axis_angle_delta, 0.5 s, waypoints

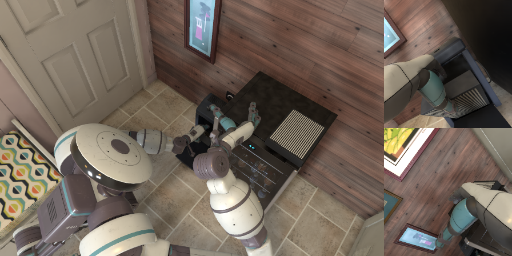R 683 25 1018, 32 93 -15, 93 -34 -10, 119, tips 21 -14 152, 30 130 154, 6 130 155. L 815 416 205, 55 24 -80, -74 -31 -60, 61, tips 21 -1 153, 22 -109 154, 8 -55 93. Camera 271 -450 1815, 26 49 -84, 90 -44 2

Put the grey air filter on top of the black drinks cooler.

right position: 0.0 0.0 0.0
left position: 0.4 0.1 0.4; rotation: -0.47 0.89 0.00 2.5; gripper: 5.7; thumb: 0.1 0.2 0.0; index: 0.0 1.0 0.0; middle: 0.0 0.0 0.0
